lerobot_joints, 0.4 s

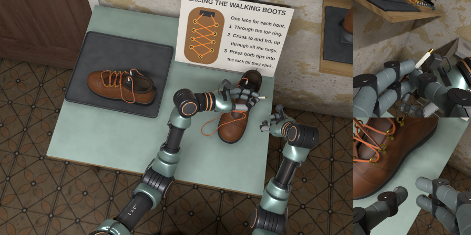R joints 58 -7 76 16 -106 57, 701 -102 896, 41 36 -84, 71 -70 5, 9, tips 0 -14 146, 12 12 147, -12 12 147. L joints 53 -9 86 48 -80 78, 691 -16 1041, 51 -83 -22, -75 -56 36, 0, tips 0 4 146, 12 -5 148, -12 -3 147. Torso joints 490. Base. Camera 133 41 2144, 34 13 -93, 38 -93 1
{"right_j1.pos": 58.0, "right_j2.pos": -7.0, "right_j3.pos": 76.3, "right_j4.pos": 15.6, "right_j5.pos": -106.3, "right_j6.pos": 57.0, "right_grip.pos": 7, "right_thumb_x.pos": 0.0, "right_thumb_y.pos": -13.7, "right_thumb_z.pos": 145.5, "right_index_x.pos": 11.5, "right_index_y.pos": 12.2, "right_index_z.pos": 146.7, "right_middle_x.pos": -11.5, "right_middle_y.pos": 11.8, "right_middle_z.pos": 146.6, "left_j1.pos": 53.3, "left_j2.pos": -9.3, "left_j3.pos": 86.4, "left_j4.pos": 48.1, "left_j5.pos": -80.2, "left_j6.pos": 77.6, "left_grip.pos": 0, "left_thumb_x.pos": 0.0, "left_thumb_y.pos": 4.3, "left_thumb_z.pos": 146.3, "left_index_x.pos": 11.5, "left_index_y.pos": -5.0, "left_index_z.pos": 148.0, "left_middle_x.pos": -11.5, "left_middle_y.pos": -2.5, "left_middle_z.pos": 146.5, "t1.pos": 490.2, "forward.pos": 0.0, "left.pos": 0.0, "turn_left.pos": 0.0}

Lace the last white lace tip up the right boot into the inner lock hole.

{"right_j1.pos": 58.0, "right_j2.pos": -7.0, "right_j3.pos": 76.2, "right_j4.pos": 15.6, "right_j5.pos": -106.3, "right_j6.pos": 57.1, "right_grip.pos": 7, "right_thumb_x.pos": 0.0, "right_thumb_y.pos": -14.1, "right_thumb_z.pos": 146.0, "right_index_x.pos": 11.5, "right_index_y.pos": 12.1, "right_index_z.pos": 146.7, "right_middle_x.pos": -11.5, "right_middle_y.pos": 12.1, "right_middle_z.pos": 146.7, "left_j1.pos": 52.3, "left_j2.pos": -14.5, "left_j3.pos": 95.6, "left_j4.pos": 44.5, "left_j5.pos": -67.9, "left_j6.pos": 85.7, "left_grip.pos": 0, "left_thumb_x.pos": 0.0, "left_thumb_y.pos": -3.7, "left_thumb_z.pos": 143.3, "left_index_x.pos": 11.5, "left_index_y.pos": 1.3, "left_index_z.pos": 145.6, "left_middle_x.pos": -11.5, "left_middle_y.pos": 0.0, "left_middle_z.pos": 145.4, "t1.pos": 490.2, "forward.pos": 0.0, "left.pos": 0.0, "turn_left.pos": 0.0}
